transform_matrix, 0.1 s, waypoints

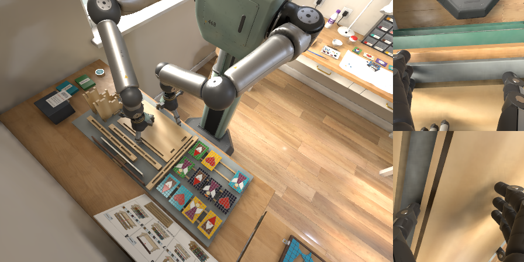R 495 -128 899, -15 -8 -99, -90 -40 17, 105, tips 0 -65 144, 23 58 147, 0 58 147, -23 58 147. L 339 -100 889, -1 -1 -100, 16 99 -1, 126, tips 0 75 145, 23 -74 147, 0 -74 147, -23 -74 146. Base. Camera 776 296 1742, -45 -23 -86, -60 79 11
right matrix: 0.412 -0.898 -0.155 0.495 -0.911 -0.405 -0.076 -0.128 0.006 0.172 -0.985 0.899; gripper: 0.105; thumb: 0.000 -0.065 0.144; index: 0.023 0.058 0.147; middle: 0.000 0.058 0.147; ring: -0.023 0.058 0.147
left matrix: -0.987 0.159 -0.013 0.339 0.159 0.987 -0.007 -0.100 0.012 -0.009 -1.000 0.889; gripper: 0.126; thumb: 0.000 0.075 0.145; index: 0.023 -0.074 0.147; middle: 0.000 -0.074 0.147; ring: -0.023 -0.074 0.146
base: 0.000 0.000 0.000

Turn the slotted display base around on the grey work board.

right matrix: 0.421 -0.893 -0.162 0.492 -0.907 -0.414 -0.077 -0.127 0.002 0.179 -0.984 0.900; gripper: 0.090; thumb: 0.000 -0.052 0.146
left matrix: -0.987 0.162 -0.006 0.342 0.162 0.987 -0.008 -0.100 0.005 -0.009 -1.000 0.890; thumb: 0.000 0.076 0.145; ring: -0.023 -0.074 0.147
